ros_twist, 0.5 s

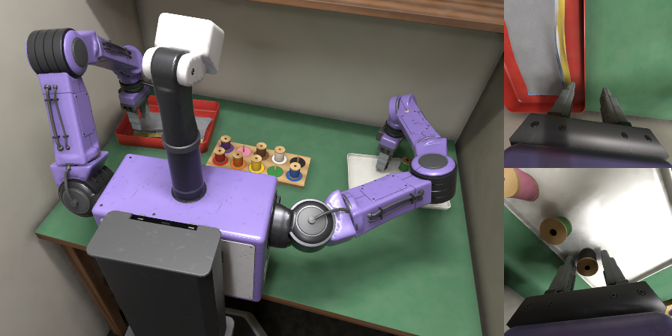R 547 -474 833, 0 0 -100, -91 41 0, 48. L 468 314 927, 0 -1 -100, -99 12 0, 48. Base. Camera -422 -210 1699, 69 12 -71, 19 -98 2

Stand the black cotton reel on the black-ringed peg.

right_twist: {linear: {x: 0.000, y: 0.000, z: -0.001}, angular: {x: -0.02, y: 0.01, z: 0.00}}
right_gripper: {position: 0.040}
left_twist: {linear: {x: 0.000, y: 0.000, z: 0.000}, angular: {x: 0.00, y: 0.00, z: 0.00}}
left_gripper: {position: 0.048}
cmd_vel: {linear: {x: 0.000, y: 0.000}, angular: {z: 0.000}}
